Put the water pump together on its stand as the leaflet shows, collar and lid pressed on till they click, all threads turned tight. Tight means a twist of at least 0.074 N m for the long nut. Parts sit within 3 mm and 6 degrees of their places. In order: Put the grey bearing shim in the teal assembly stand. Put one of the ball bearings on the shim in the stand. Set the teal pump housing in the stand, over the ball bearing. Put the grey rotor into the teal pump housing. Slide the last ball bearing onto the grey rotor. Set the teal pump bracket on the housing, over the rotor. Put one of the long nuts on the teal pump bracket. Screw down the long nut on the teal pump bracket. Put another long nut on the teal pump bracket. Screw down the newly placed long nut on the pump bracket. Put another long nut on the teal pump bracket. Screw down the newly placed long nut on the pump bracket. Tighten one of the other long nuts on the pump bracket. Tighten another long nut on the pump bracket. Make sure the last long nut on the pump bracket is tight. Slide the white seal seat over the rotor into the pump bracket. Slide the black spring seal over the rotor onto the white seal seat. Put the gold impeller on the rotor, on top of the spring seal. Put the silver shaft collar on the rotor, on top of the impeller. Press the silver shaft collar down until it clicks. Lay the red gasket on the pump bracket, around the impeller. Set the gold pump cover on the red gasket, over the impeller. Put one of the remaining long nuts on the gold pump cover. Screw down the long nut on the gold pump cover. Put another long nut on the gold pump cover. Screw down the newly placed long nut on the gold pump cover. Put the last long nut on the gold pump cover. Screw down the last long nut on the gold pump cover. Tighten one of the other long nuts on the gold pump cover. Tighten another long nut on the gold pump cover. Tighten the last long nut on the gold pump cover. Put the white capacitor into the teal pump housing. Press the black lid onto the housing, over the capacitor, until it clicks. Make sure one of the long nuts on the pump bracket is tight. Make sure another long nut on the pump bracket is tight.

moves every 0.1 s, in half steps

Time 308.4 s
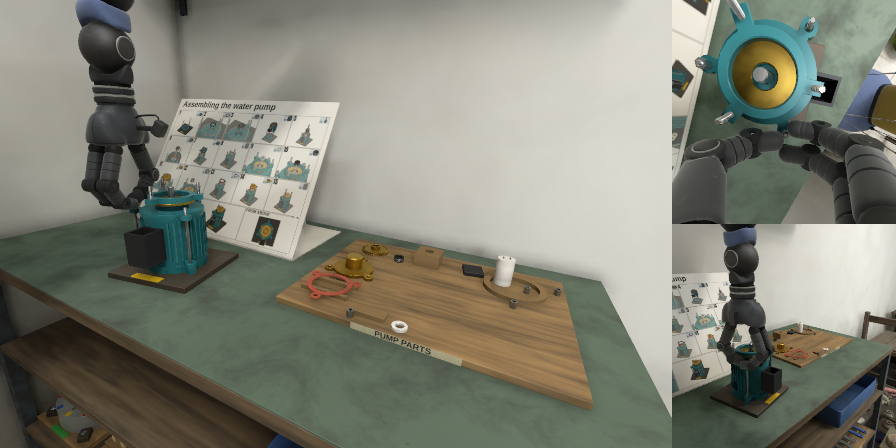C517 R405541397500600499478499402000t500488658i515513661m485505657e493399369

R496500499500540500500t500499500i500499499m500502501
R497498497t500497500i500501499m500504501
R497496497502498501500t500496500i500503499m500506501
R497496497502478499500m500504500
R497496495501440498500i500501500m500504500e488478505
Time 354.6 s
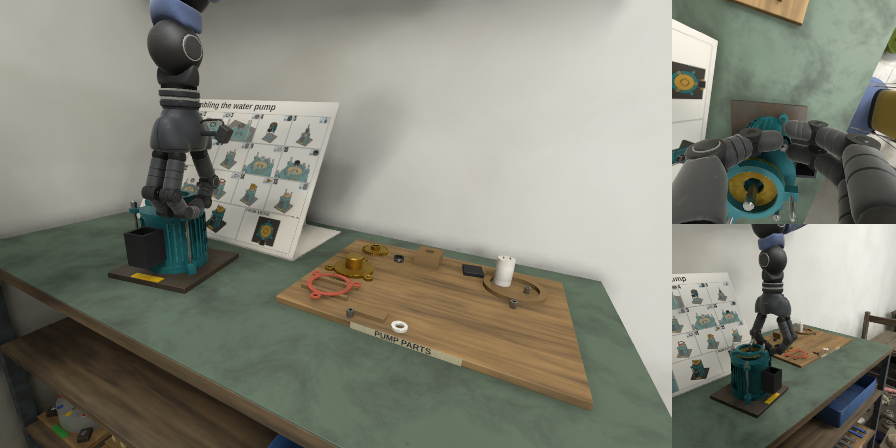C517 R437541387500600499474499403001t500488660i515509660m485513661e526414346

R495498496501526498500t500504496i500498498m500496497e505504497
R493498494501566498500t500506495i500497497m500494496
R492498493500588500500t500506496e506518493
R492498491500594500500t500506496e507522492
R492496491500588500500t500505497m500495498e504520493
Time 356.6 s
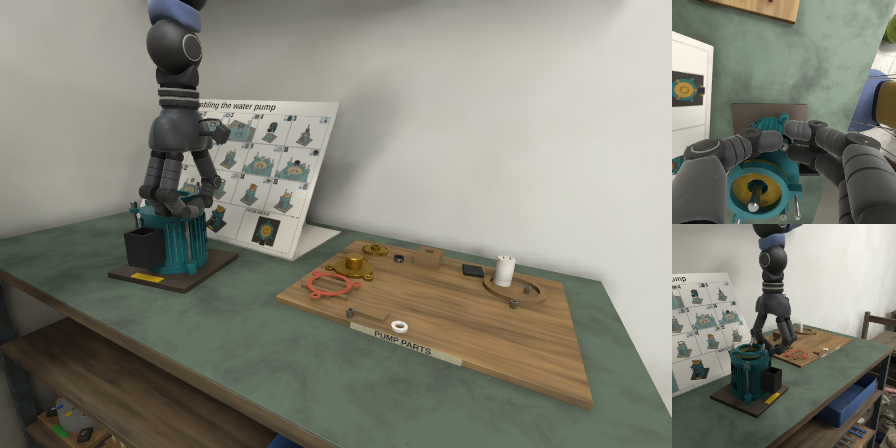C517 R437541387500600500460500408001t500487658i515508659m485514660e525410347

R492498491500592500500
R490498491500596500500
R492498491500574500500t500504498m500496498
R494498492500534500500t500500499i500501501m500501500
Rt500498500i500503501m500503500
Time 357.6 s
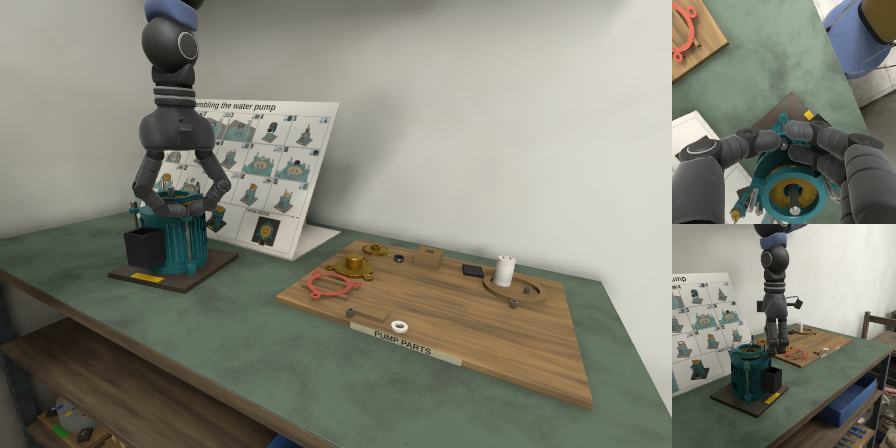C517 R436541386499600500412499453007t500484659i515511658m485516660e526414346

Ri500504502m500499500
R499496498501478498500e497490503
R500496500501440498500i500502501
R503496503500414500500
R503498503498406499500
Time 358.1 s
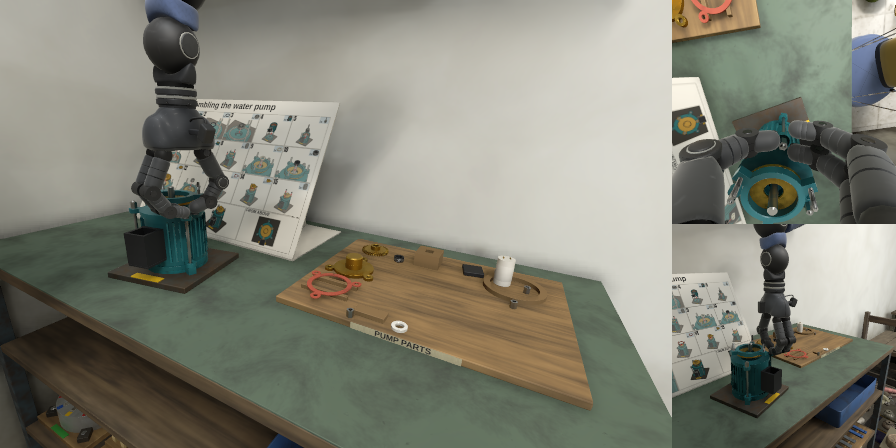C517 R437541386500600500443500418009t500484659i515514660m485515660e526411346

R503498505500410500500t500504500i500497500m500496500
R499500502500442500500t500505500i500495500m500495500e497484503
Rt500505500m500495500
R498500499t500499500i500495500m500500499
R497502497500508500500t500501499i500500499m500497498
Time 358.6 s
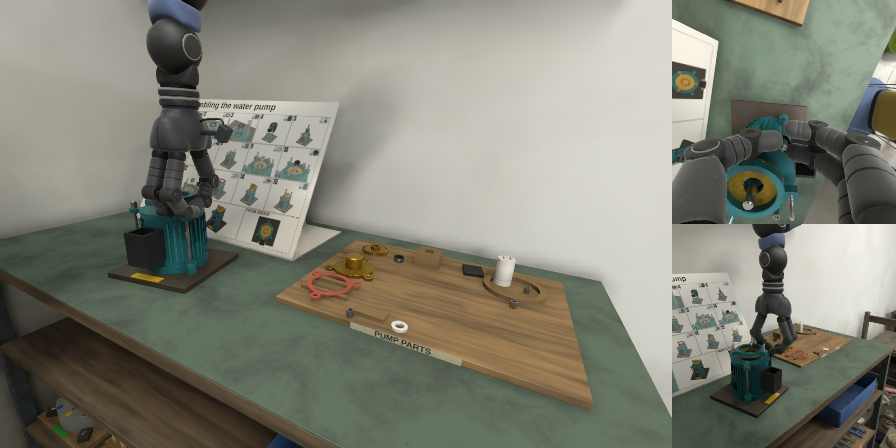C517 R437541387500600500474500403002t500486659i515509660m485513661e525408348

R495498494500538500500t500504497i500498498m500495497
R495498494500574500500t500508496i500497498m500493497e509518492
R494498492501592498500t500508495i500496498m500493497
R492498491501594498500t500508495m500492496
R492498493500580500500t500505497i500499500m500495498e504520495
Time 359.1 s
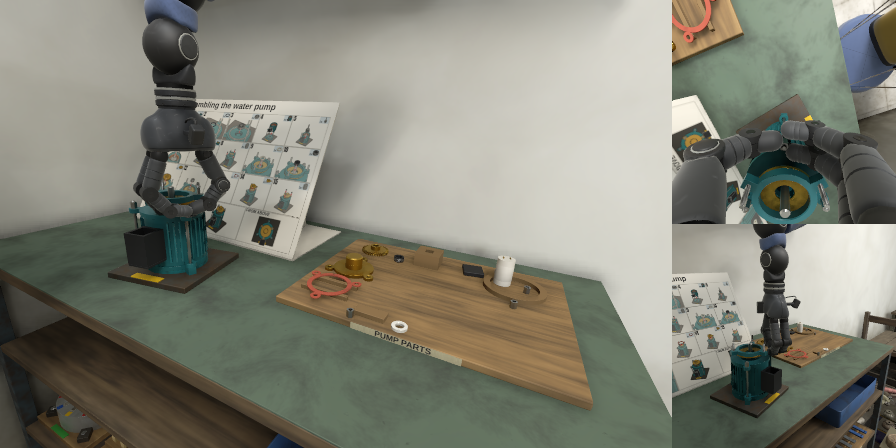C517 R436541386500600500417500444000t500487659i515505657m485513661e526413346

R493498494500542500500t500501499i500502500m500499499
Rt500498500i500503501m500501500
R497494497t500497500i500505501m500503500
R498494499500484500500t500497500m500503500
R501496502500448500500
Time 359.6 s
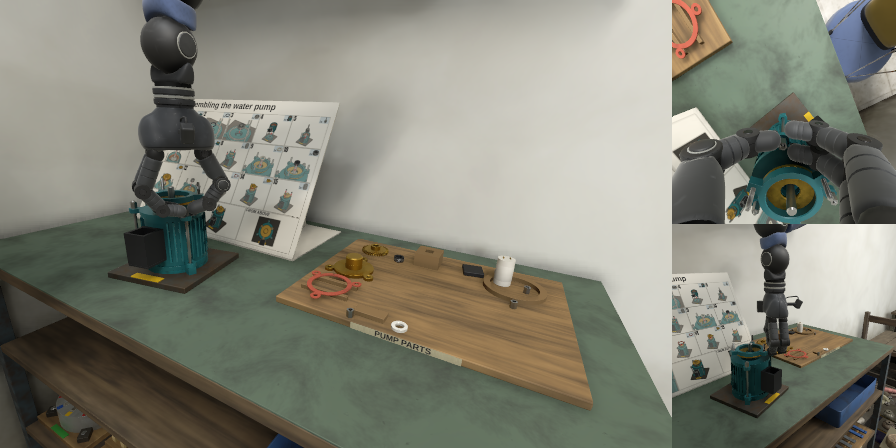C517 R436541386500600500417500445006t500484659i515510658m485516661e526413346

R503498503500418500500i500504501m500500499
R503496503500408500500i500504501m500499500e499478502
R503496505500406500500t500503500i500500502m500498500
R501498504500434500500t500505500i500496501m500495500
R498502499500472500500t500505500m500495500
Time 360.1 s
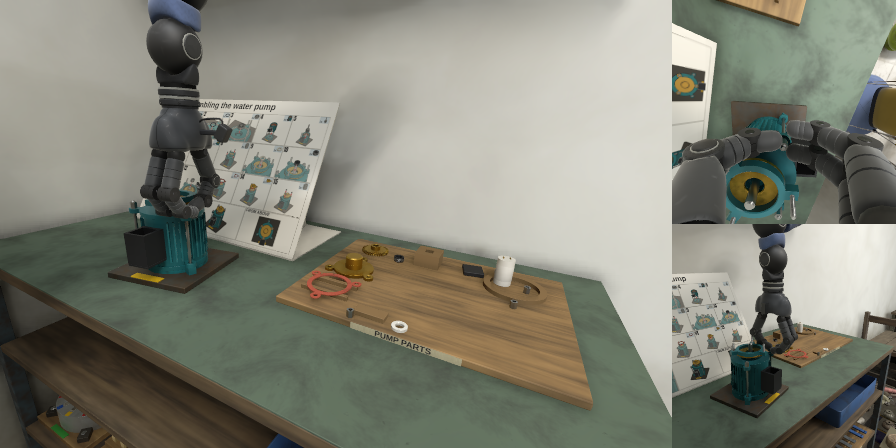C517 R437541387500600499474499403002t500487659i515511660m485513660e525409347

R498500499500496500500t500501500i500495500m500495500
R497498497500504500500t500501498i500499499m500498498
R497498495501532498500t500504497i500498498m500496497
R495498494501568498500t500507496i500497497m500495496e506514495
R492498493500588500500
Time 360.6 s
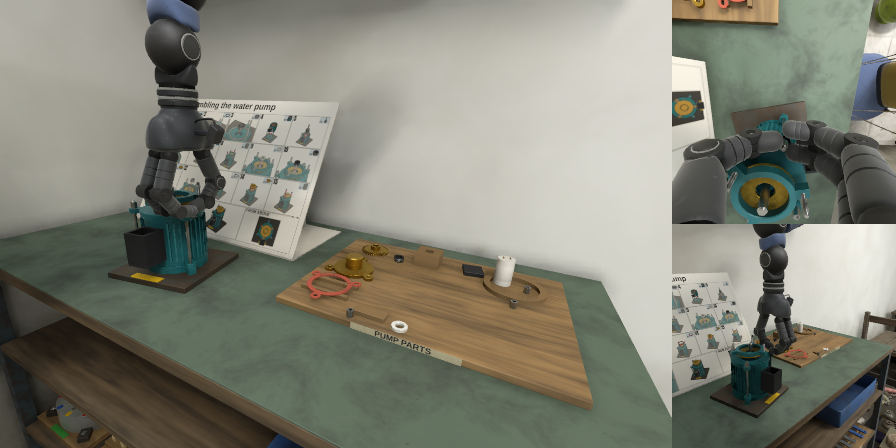C517 R437541387500600500444500417000t500488658i515506658m485513660e525410347

R492498493500594500500t500507496i500497498m500493496
R492498491500586500500t500505497i500499499m500495497e506518493
R493498494500550500500t500501499i500501500m500498499e503508497
Rt500499500i500503501m500501500e503506497
R497496497t500498500i500504501m500502500
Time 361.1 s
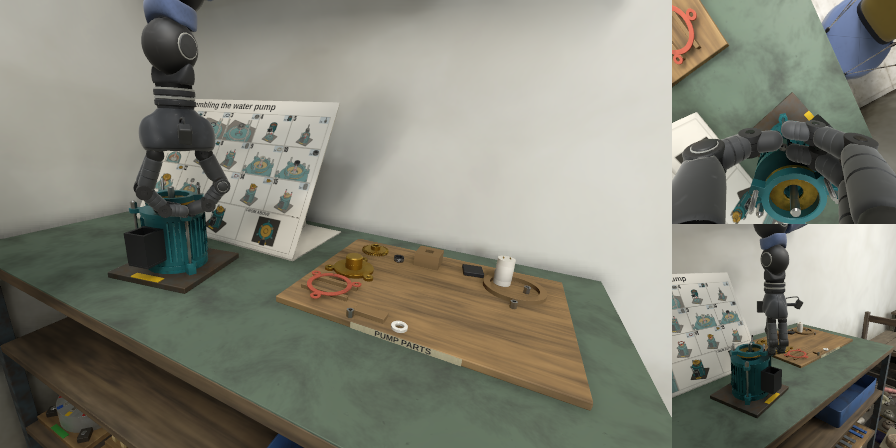C517 R436541386500600500411500454001t500486658i515507657m485514660e526414346

R498496499500488500500t500497500i500504501m500503500
R500496500500454500500
R503496503500424500500m500501500
R503496503500408500500i500504501m500499500e497480503
R503496505500404500500i500504501
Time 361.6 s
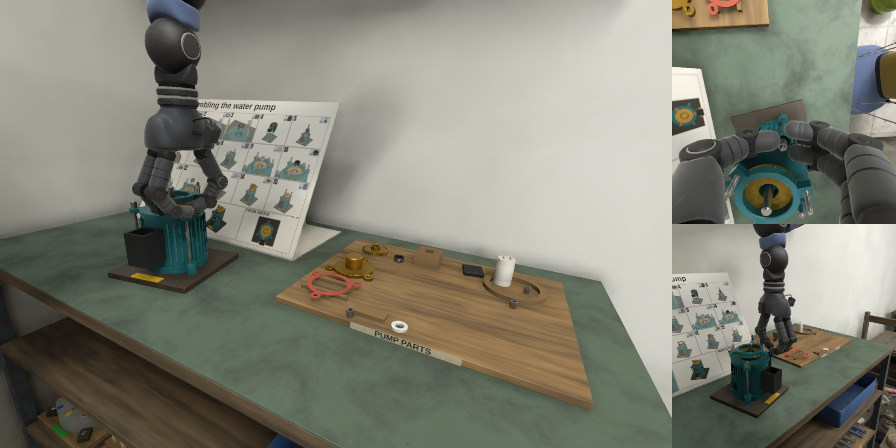C517 R437540387500600499452499412007t500484658i515512659m485516660e525411347

R501498504502426501500t500505500i500497502m500495500
R498502499500466500500i500497501m500495500
R498500499t500505500i500496501m500495500
R496498499500502500500t500501499i500500499m500499499
R497498497502516499500t500503497i500498498m500496497e504502501
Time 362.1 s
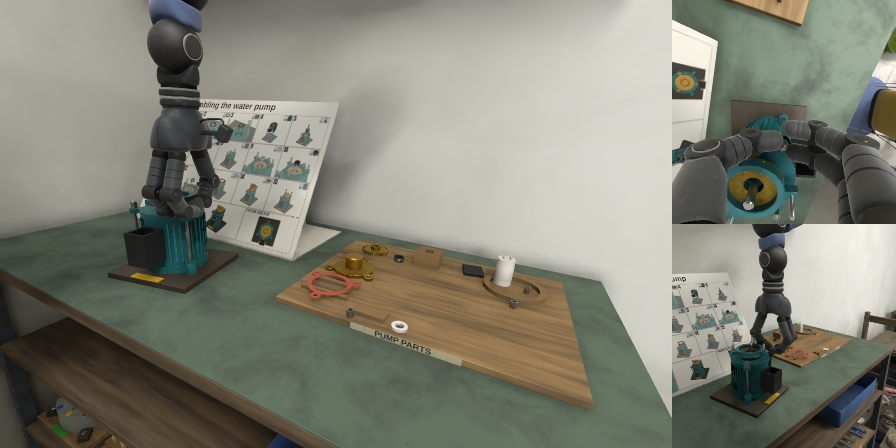C517 R437541387500600500473499404001t500487659i515509660m485513661e525409347

R495498494501538498500t500506496i500496497m500494496
R495498494500554500500t500505497i500497498m500495497
R493498494500558500500t500506496i500498499m500494497
R495498494500544500500t500503498m500497498e503508497
R495498496500520500500t500499500i500501501m500499500
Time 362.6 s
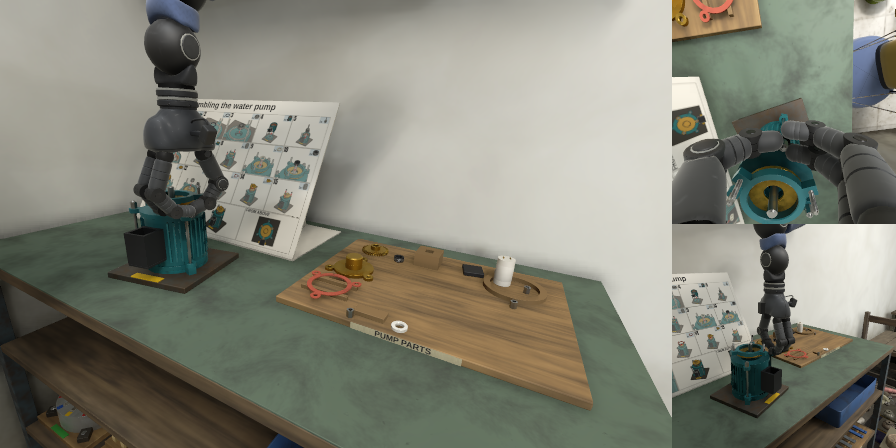C517 R437541386500600500436500423000t500487658i515506657m485513660e526411347

R496496499t500498500i500503501m500501500
R496494499500498500500t500497500i500505501m500503500
hold
hold
Ri500503500m500499500
Ri500504501m500499500
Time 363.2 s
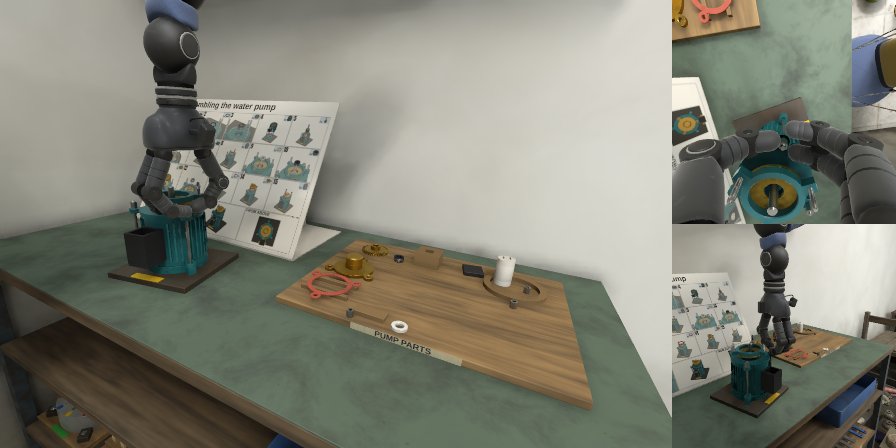C517 R436541386500600500436500423007t500484658i515511658m485516660e525411347

hold
Rt500497500i500505501m500502500
R498496499
R491478502500508500500m500502500
R482448503500524500500
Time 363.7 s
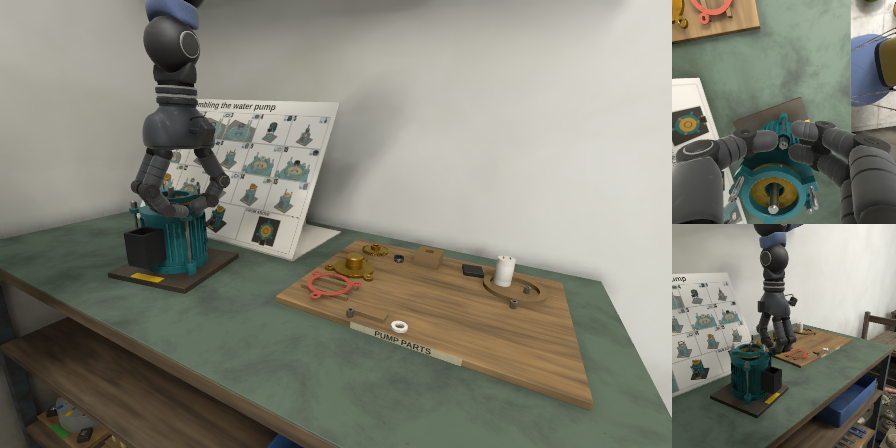C517 R436539387500600500434500425013t500481658i515517660m485517660e525410347

R471434506500548500500
R461438511501570498500
R452450513499582498500
R450464512498586499500e469496526
R452478513500588500500e470500524
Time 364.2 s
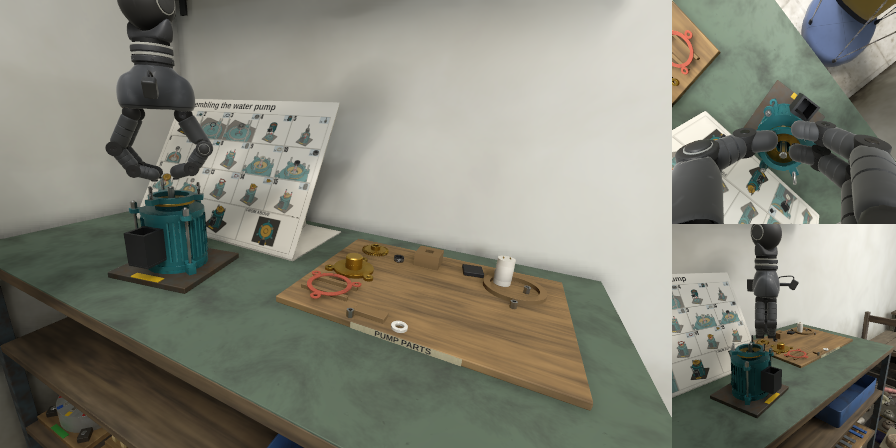C517 R426525389500600500402500479013t500481658i515517660m485517660e520406352

R450490512500588500500
R450502512500590500500
R449516512500590500500
R449532512500592500500e459544525
R450542512502590501500e457538525
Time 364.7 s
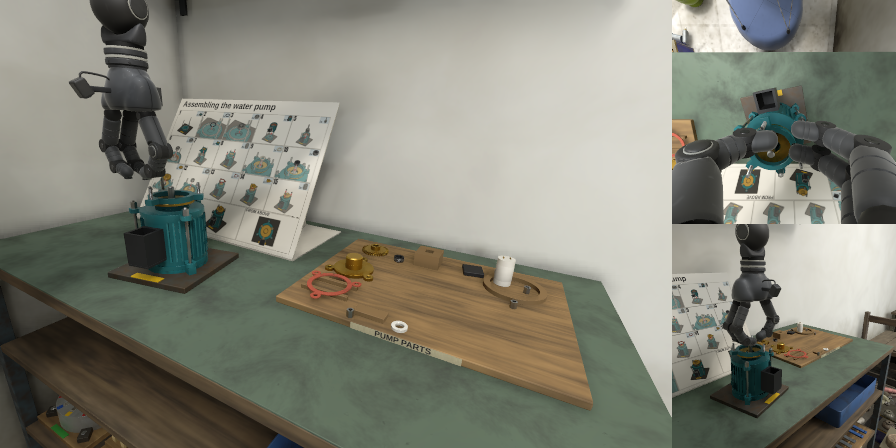C517 R413528393500600499420500560013t500481658i515517660m485517660e509414359

R457540510502574499500e459510525
R469530505502554501500e467484521
R484514504502528501500e485486510
Re500496500
R499498496
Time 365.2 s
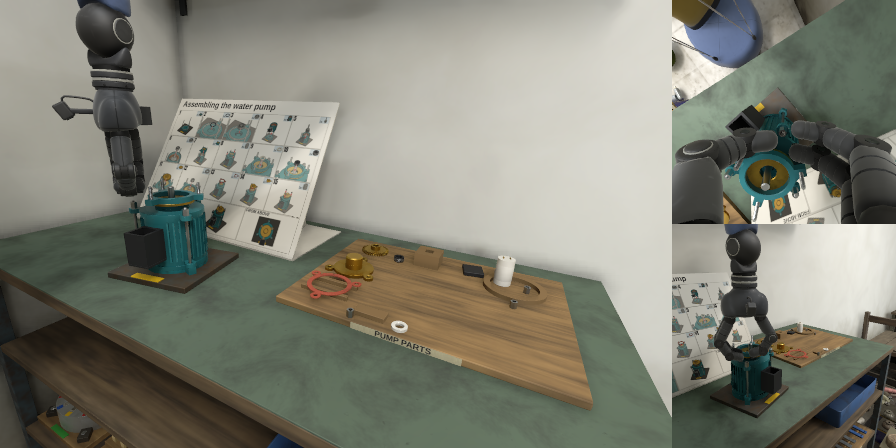C517 R407535396500600500451500587013t500481658i515517660m485517660e502413364

hold
hold
R493506494500476500500e485466510
R490516491500456500500e481458515
R492522493500464500500
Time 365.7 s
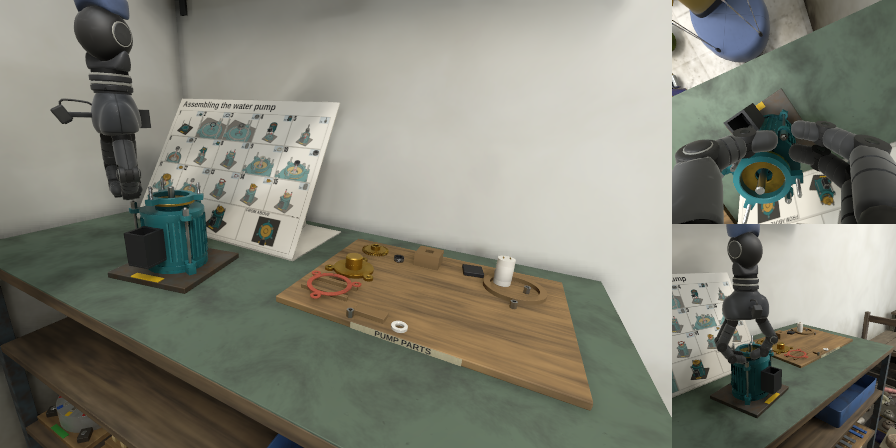C517 R406537395500600500437500578013t500481658i515517660m485517660e499407366

R495528494500482500500
R499518498
hold
hold
hold
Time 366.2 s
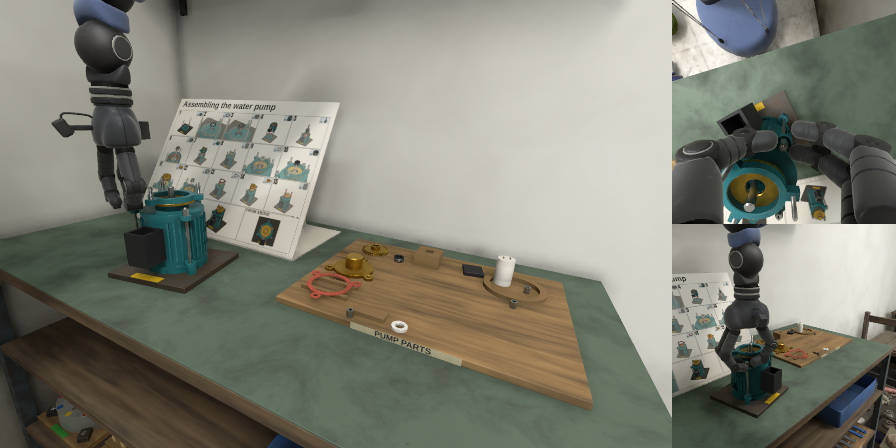C517 R406541394500600500431500573013t500481658i515517660m485517660e498410366

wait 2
Rt500502500m500499500
Rt500505498i500497498m500496498
Rt500502500i500499500m500499500
Rt500504498i500496499m500496498
Rt500503501i500497501m500496500
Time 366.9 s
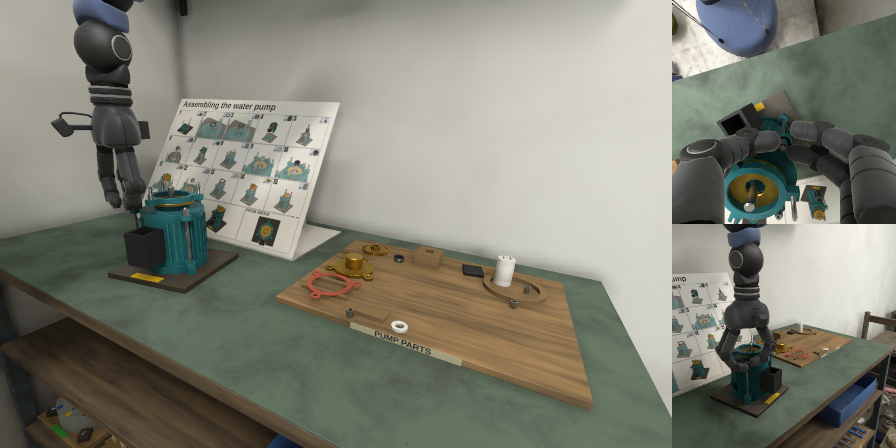C517 R406541394500600500431500573008t500485657i515516659m485515659e498410366

Ri500496501m500496501
Rt500499502i500496501m500502501
Rt500497500i500496500
Rt500497500i500495500m500502500
Rt500504498i500498498m500496498
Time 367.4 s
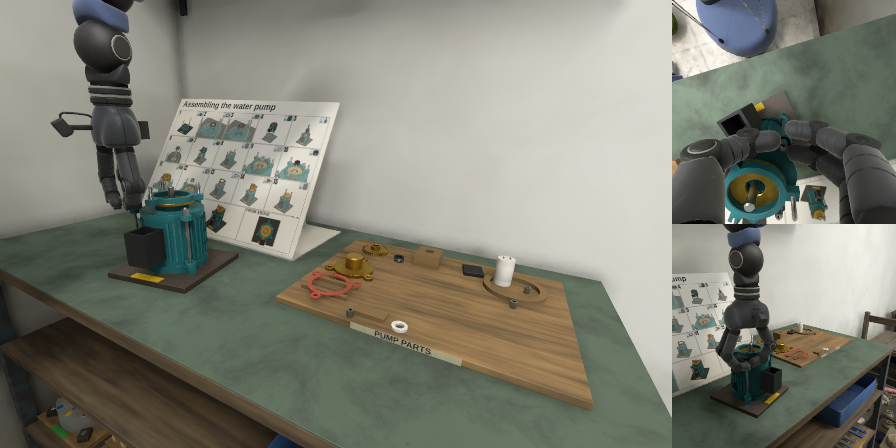C517 R406541394500600500431500573005t500484658i515509660m485515660e498410366

Rt500513493i500493495m500489495
Rt500505501i500498501m500495501
Rt500503499i500499501m500497499
Rt500510493i500495497m500490494
Rt500517487i500488491m500484489
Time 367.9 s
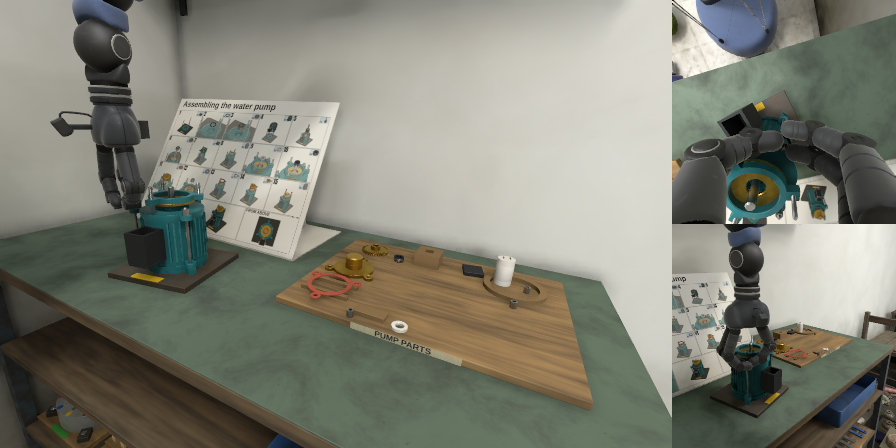C517 R406541394500600500431500573000t500488658i515505658m485513660e498410366

Rt500518486i500488492m500483489
R496498501500514500500t500520487i500490495m500480489
R495498503500540500500
R494498505500556500500t500520486e503520497
R494498505500562500500t500520486i500490494m500478488
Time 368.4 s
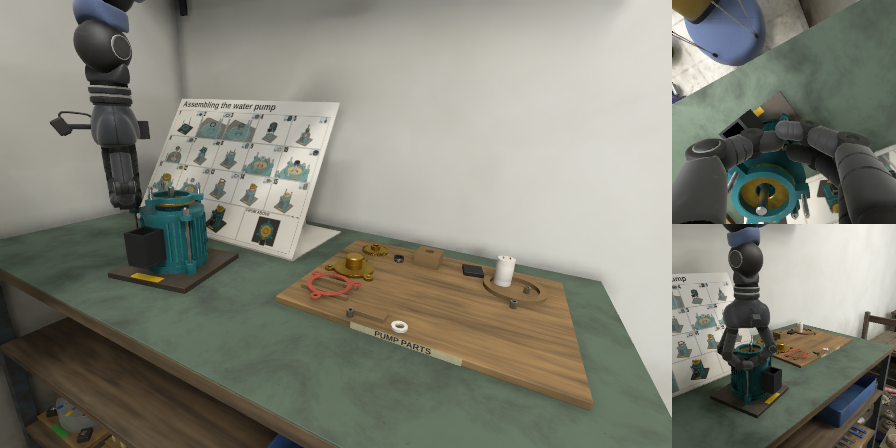C517 R405541394500600500451500587000t500489658i515500656m485514661e499412365

R494500505500550500500m500478487
hold
Rt500511493i500495496m500488494
Rt500500499i500501500m500499500
R498498501500498500500t500498500i500502500m500501500
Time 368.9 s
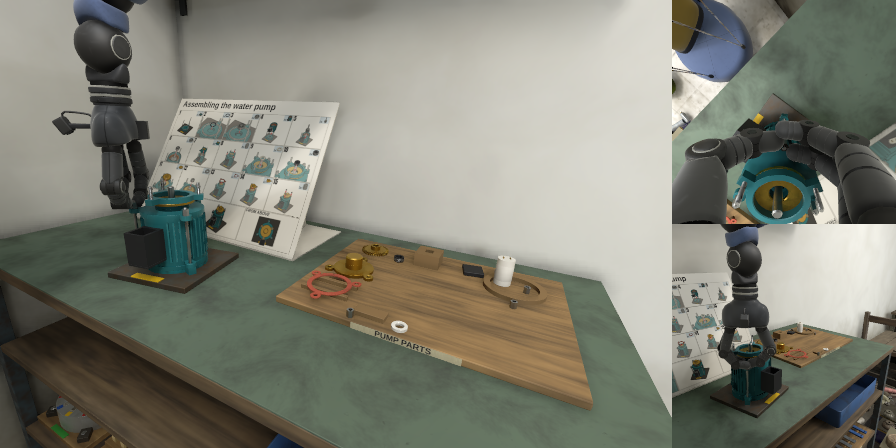C517 R405541395500600500471500596000t500488658i515500657m485514661e499414365

R498496501500496500500t500497500i500503500m500503500
R498494499500502500500t500496500i500504500m500505500e504494499
R498496499500516500500t500496500i500510501e504496499
R496496499500520500500t500498500i500511502m500500499
R496496499500512500500i500509502m500497499
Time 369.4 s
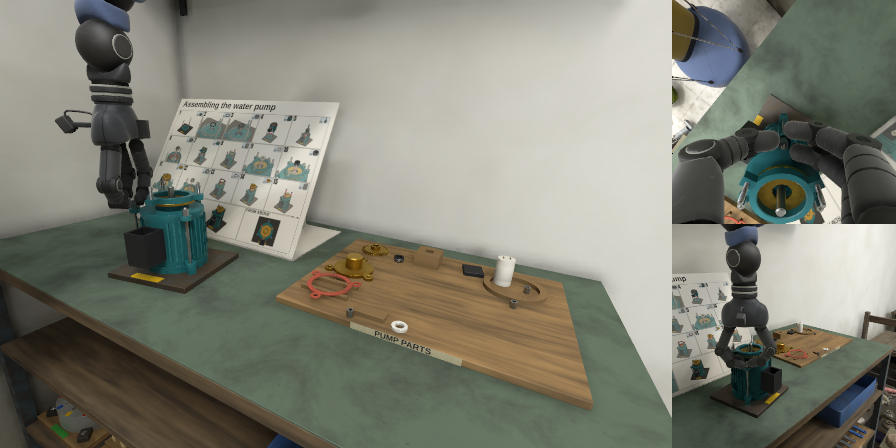C517 R405540395500600500480500598008t500483658i515511658m485518661e499413365

R496498499i500505502
Ri500503502
Ri500502501
R499498498500486500500
R500498494500462500500
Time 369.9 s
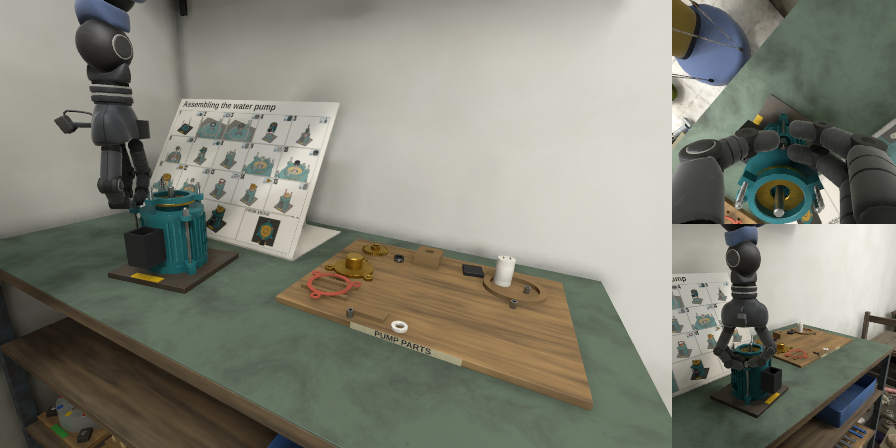C517 R405541395499600500472500596009t500483658i515515660m485515660e499413365

R500500494500460500500
R497500495501478498500
R497500497t500505500i500495500m500495500
R498500499500500500500
Rt500505500i500495500m500501500
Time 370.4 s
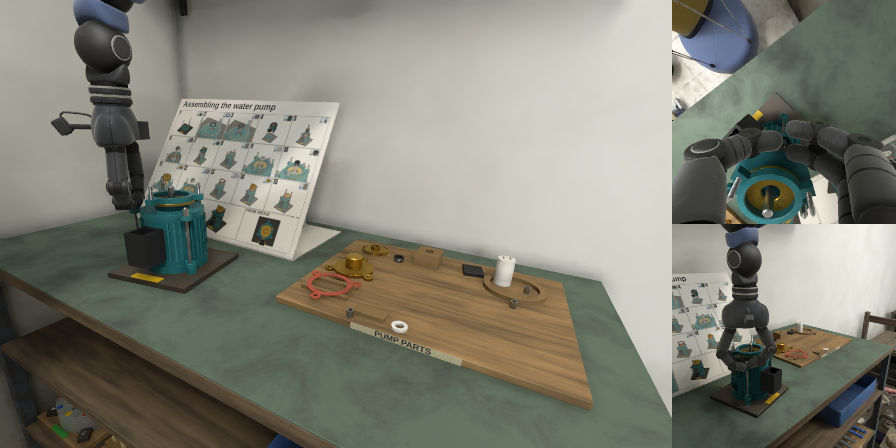C517 R405541395500600500458500591002t500487659i515511660m485513661e499413366

R499498498t500499500i500495500
Rt500503498i500498499m500495498
Rt500510493i500493495m500488495
Rt500517488i500488491m500482491
Rt500519486i500488492m500481489
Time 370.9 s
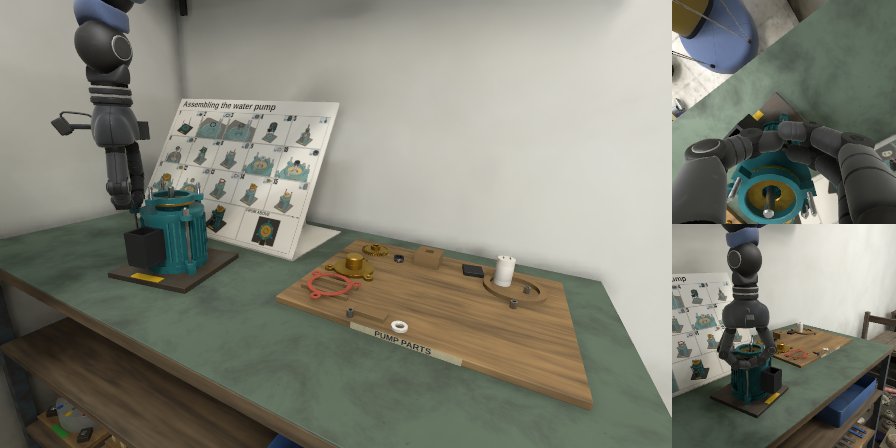C517 R405541395500600500459500591000t500488658i515501655m485514660e499413365

R498498499500514500500t500520486i500491496m500480489
R497498503500536500500i500492496m500479488
R497498503500552500500t500520486m500478488e503514497
R496498505500558500500i500492495
R499500504501544498500t500520485m500477487
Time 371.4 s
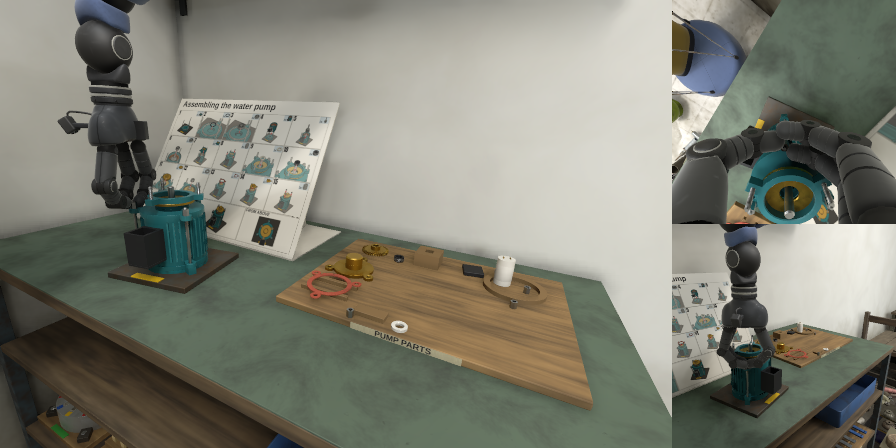C517 R405541395500600500496500600000t500489659i515500656m485514661e499415365

R499500502
Rt500511493i500496497m500487494
Rt500499500i500500499m500499500
R500498500500498500500t500498500i500502500m500501500
R500496500500496500500t500497500i500503500m500503500
R499496498500474500500t500496500i500504500m500505500
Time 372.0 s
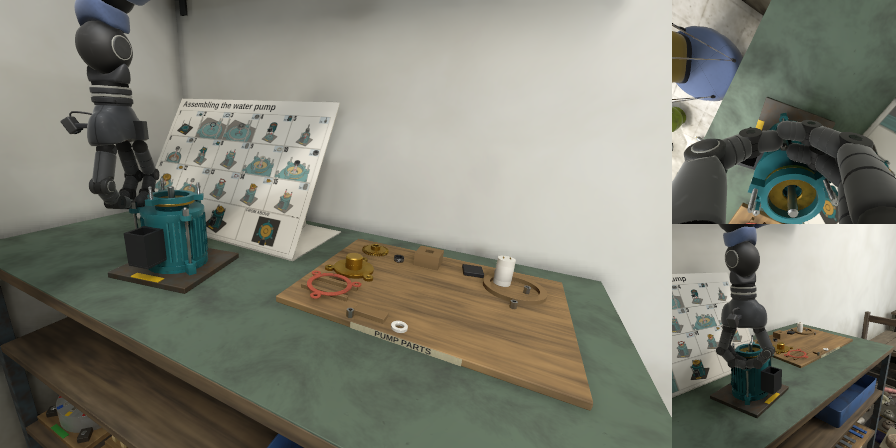C517 R405541396500600500498500600000t500487659i515502656m485515661e499416365

R498496493500436500500t500496500i500509502e502484501
R498496491500412500500i500510503m500500499e497472503
R500496492500404500500i500508503m500497499e497470503
R500498492500426500500i500505502e502476501
R499498496500464500500e502492499
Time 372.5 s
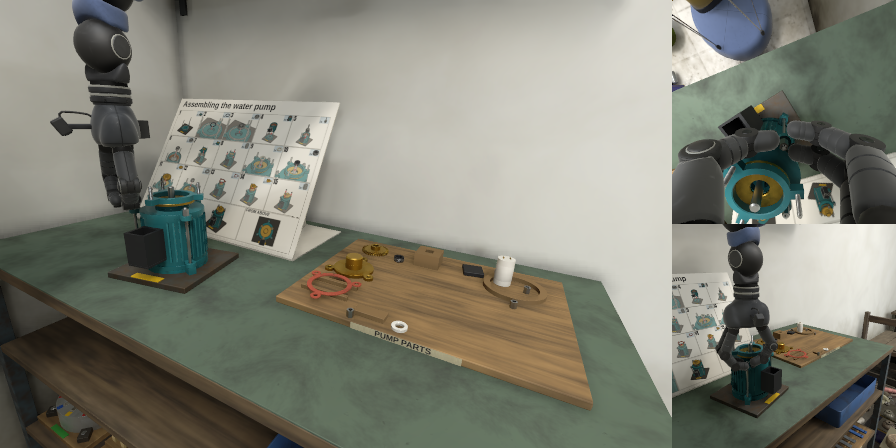C517 R405541394500600500434500575009t500483659i515513659m485516661e498409366

R499496498i500502501
Rt500501500
hold
hold
hold
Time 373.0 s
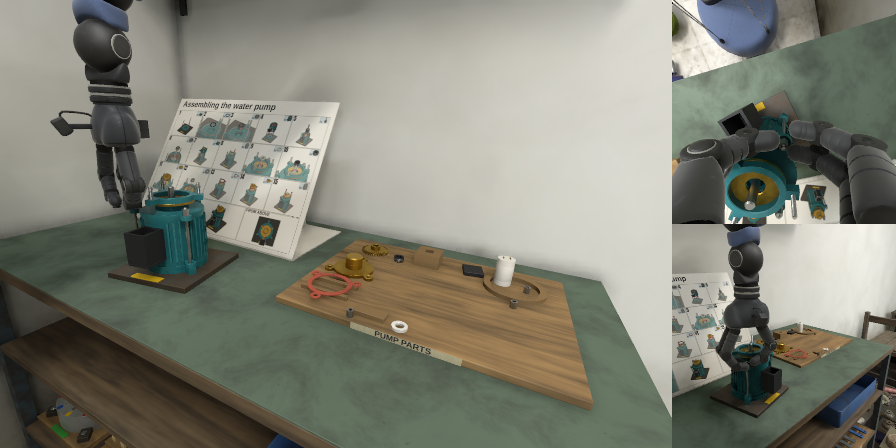C517 R406541394500600500431500573008t500484659i515515660m485515660e498409366

R498500499
Rt500504500i500496501m500495500
Rt500505500i500495500
Rt500505500i500495500m500494500
Rt500499499i500495499m500500499
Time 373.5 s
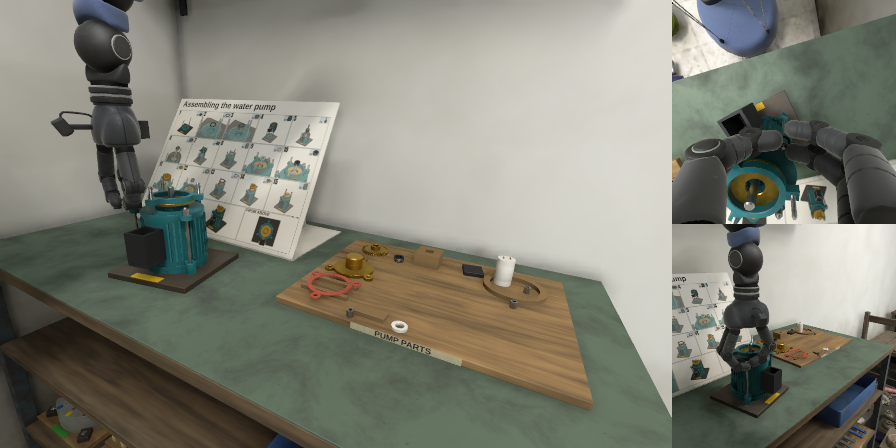C517 R406541394500600500431500573002t500487660i515510660m485513662e498409366

Rt500507495i500495497m500493496
Rt500515489i500490493m500486491
R498498499500504500500t500520486i500487491m500481489
R496498501500526500500
R495498503500550500500t500520486i500492496m500479488
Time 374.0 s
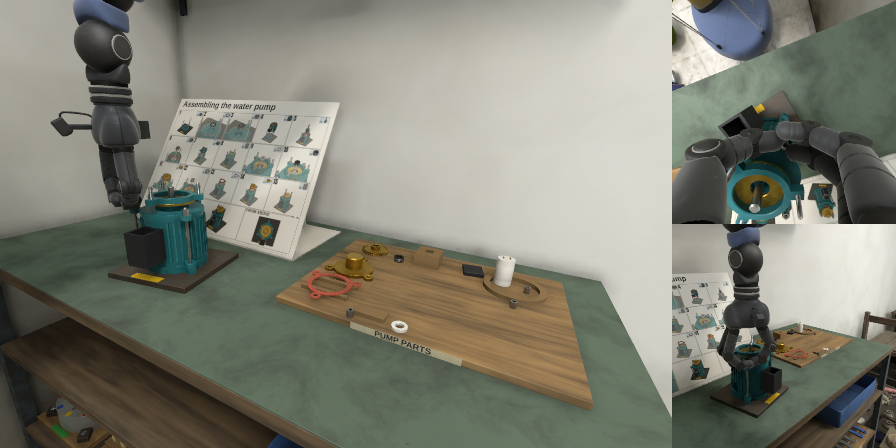C517 R406541394500600500441500581000t500488658i515501655m485513661e498410366

R494498505500562500500t500520486e507518496
R494498505500564500500m500478487
R496500505500564500500t500521485i500492495
R496500507500560500500
R496500505502536501500
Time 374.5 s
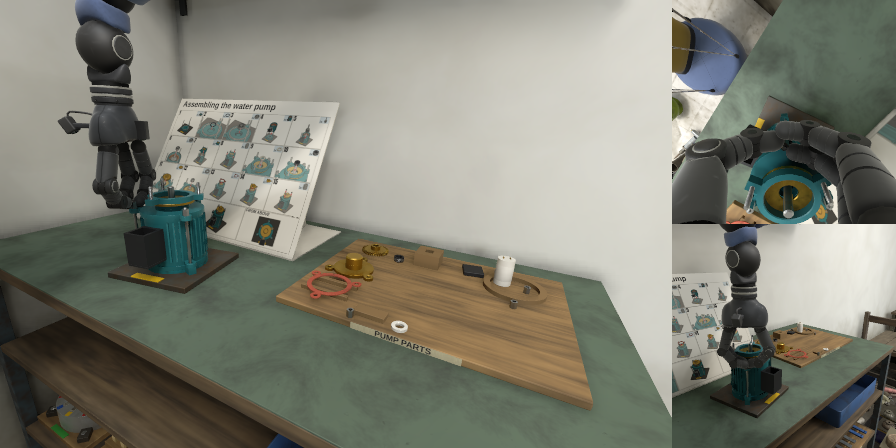C517 R405541395500600499493501600000t500489659i515500656m485513661e500416365

Rt500516489i500494496m500482490
Rt500506497i500498499m500493497
R498498501500498500500t500499500i500501500m500501500
R498498501500496500500t500498500i500502500m500502500e498492501
R498496499500490500500t500497500i500504500m500504500e498490501
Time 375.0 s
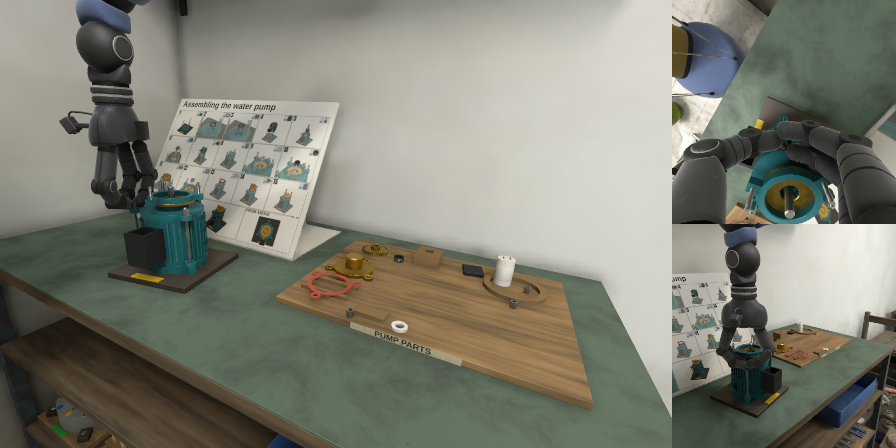C517 R405541396500600500493500600000t500486659i515501656m485515661e500416365

R499494496500460500500t500496500i500505500m500505500e498490501
R500496492500426500500t500496499i500510502m500501499
R500496492502412501500t500498499i500510503m500499499e499476502
R500498492500416500500i500508503m500498499e495474503
R500498494500448500500t500501500
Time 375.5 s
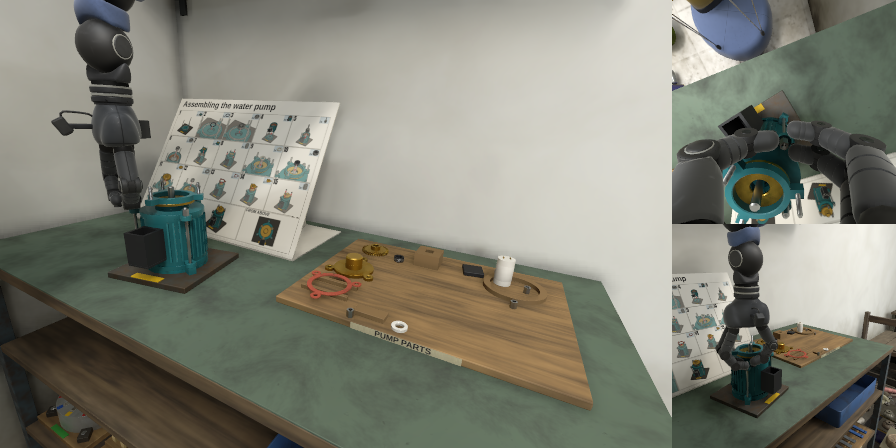C517 R406540394500600500434500575009t500483658i515513659m485516660e499410366

R497496497500482500500
Ri500501501m500499500
R498496499i500501501
hold
hold
R496500501500534500500
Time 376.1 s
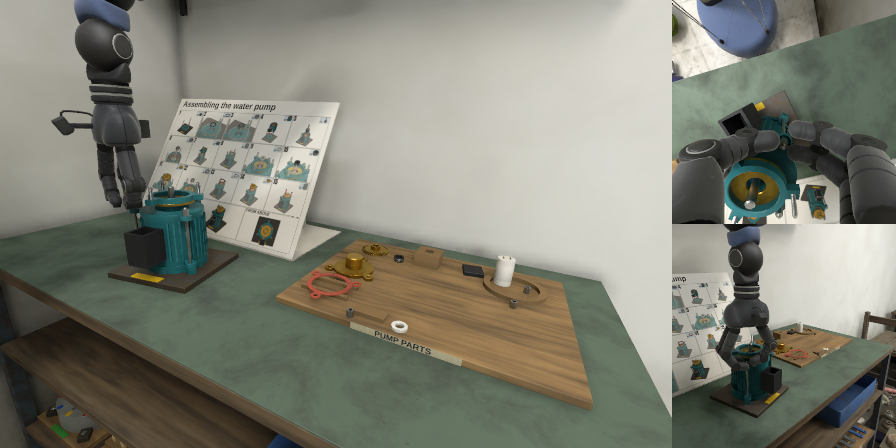C517 R406540394500600500431500573009t500484658i515515660m485515660e499409366

R495502503500564500500t500504500i500496500m500495500
R495502503500548500500t500505500i500495500
R496500501501518498500i500495500m500494499
Rt500499500i500495500m500500499
Rt500503497i500498498m500496497
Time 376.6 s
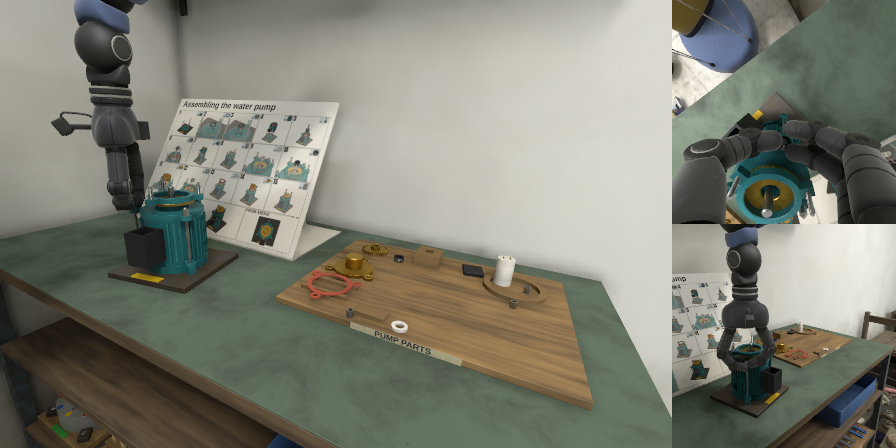C517 R405541395500600500458500591002t500486659i515509660m485512661e499413365

R499498498t500511493i500493495m500489494
Rt500515491i500491494m500487493
Rt500514491
R498498499500504500500t500515491i500495498m500484492
R498498501500524500500t500512493i500499500m500486493e502502499
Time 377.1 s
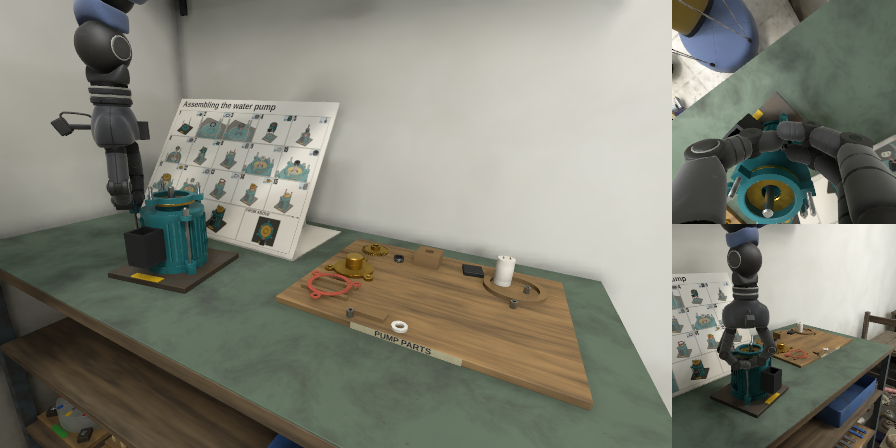C517 R405541395500600500458500591000t500488658i515501655m485513661e499413365

R497498503500546500500t500511494m500487494
R496498505500558500500t500512492i500498499m500485492
R498498506500556500500t500514490i500496498m500483491
R499498504500536500500t500516489i500495497m500482490
Rt500513491m500485492
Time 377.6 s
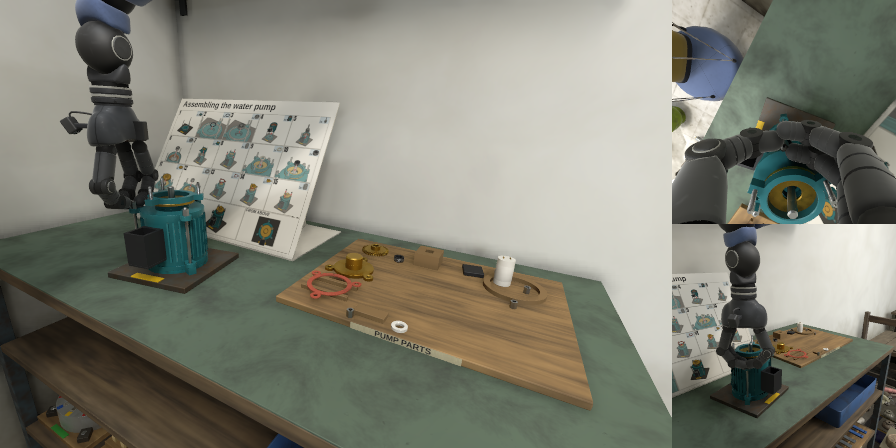C517 R405541396500600500499500600000t500488659i515501656m485513661e500417365

R500498500500500500500t500505497i500499499m500495497
Rt500499500i500501500m500501500
R500496500500496500500t500498500i500503500m500502500
R500496500500488500500t500496500i500504500m500504500e502488501
R499496496502456501500t500496500i500505500m500504500
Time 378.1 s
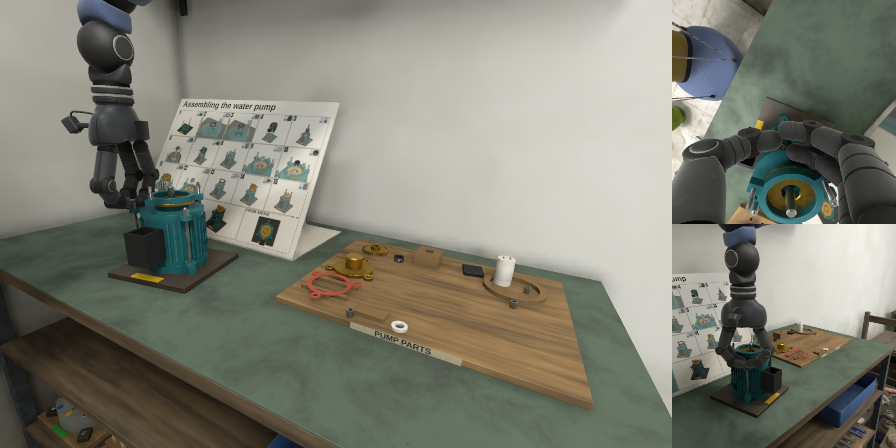C517 R405541396500600500496500600001t500485659i515503656m485515661e500416365

R498496491502422501500m500502500
R499496489500406500500i500504501e494472505
R500496492501410498500i500506502m500499499
R500498494501444498500i500506503
Rt500501500i500505503m500498499
